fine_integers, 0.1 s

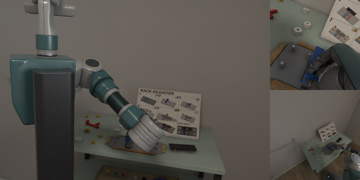R 198 -439 936, 25 22 -94, 78 -63 6, 7, tips 15 31 124, 24 53 126, 5 53 125, -10 43 56, -22 42 51. Base. Camera -828 109 1478, 85 -47 -23, -47 -88 7
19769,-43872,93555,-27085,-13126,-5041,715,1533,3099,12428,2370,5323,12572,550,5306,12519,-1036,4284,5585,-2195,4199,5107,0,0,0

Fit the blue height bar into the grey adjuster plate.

19341,-44132,93031,-27083,-13155,-4996,0,1633,4099,12128,2270,4723,12272,550,4806,12219,-1056,4317,5562,-2136,4121,5138,-9,-17,2
